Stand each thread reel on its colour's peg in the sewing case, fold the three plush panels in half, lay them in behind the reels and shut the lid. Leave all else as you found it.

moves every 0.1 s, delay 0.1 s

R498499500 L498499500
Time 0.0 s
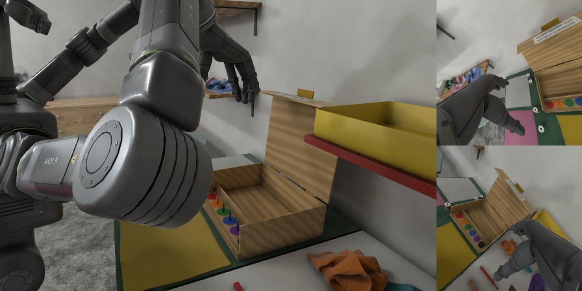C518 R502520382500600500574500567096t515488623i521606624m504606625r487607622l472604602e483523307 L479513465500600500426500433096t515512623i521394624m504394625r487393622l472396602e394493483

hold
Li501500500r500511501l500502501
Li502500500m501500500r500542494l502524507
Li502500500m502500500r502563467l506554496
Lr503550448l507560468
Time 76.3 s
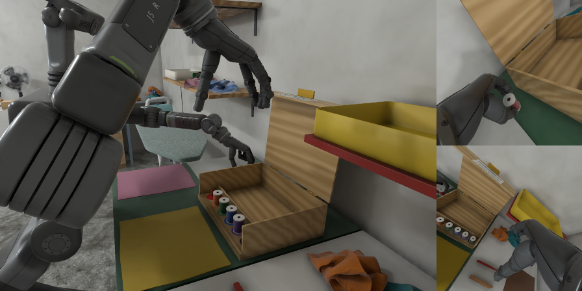C518 R506520373500600500593500537096t515488623i521606624m504606625r487607622l472604602e462524310 L524608499511596475402515512025t515474624i524435625m506434625r490457556l478458551e423565549

L469504487
L474504488
L481503491
L490501496
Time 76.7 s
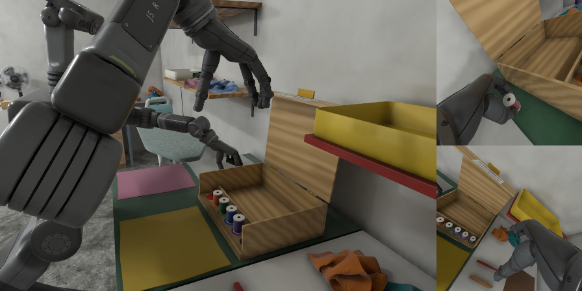C518 R506520373500600500593500537096t515488623i521606624m504606625r487607622l472604602e462523310 L511610493511596475402514512025t515474624i524435625m506434625r490457556l478458551e416567553

hold
L499499500
hold
hold
L499500500
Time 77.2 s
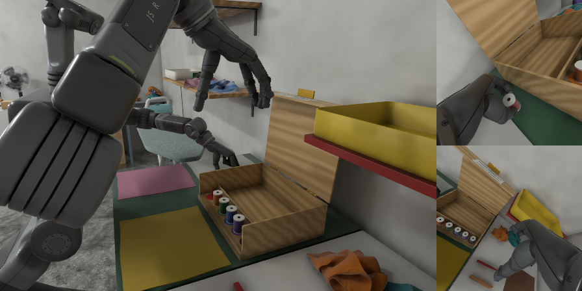C518 R506520373500600500593500537096t515488623i521606624m504606625r487607622l472604602e462523310 L508611492511596474402514513025t515474624i524435625m506434625r490457556l478458551e415568553

L499502501
L499504501
L499505501
L499504500
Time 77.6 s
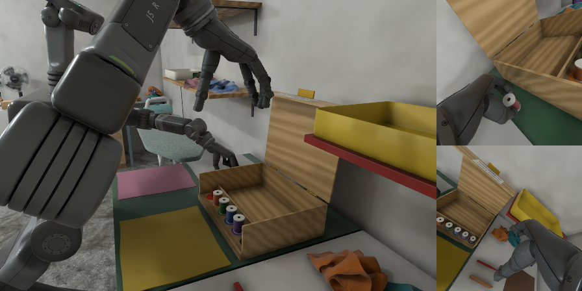C518 R506520373500600500593500537096t515488623i521606624m504606625r487607622l472604602e462523310 L508612492511596474402514513025t515474624i524435625m506434625r490457556l478458551e415568553

L499504500
L500503500
hold
hold
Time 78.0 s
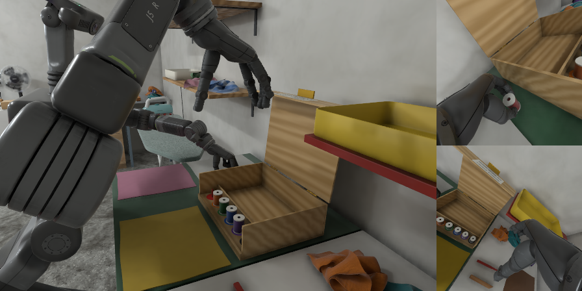C518 R506520373500600500593500537096t515488623i521606624m504606625r487607622l472604602e462523310 L509613492511596474402514513025t515474624i524435625m506434625r490457556l478458551e415569553

L499499501
hold
Lt502489498
hold
hold
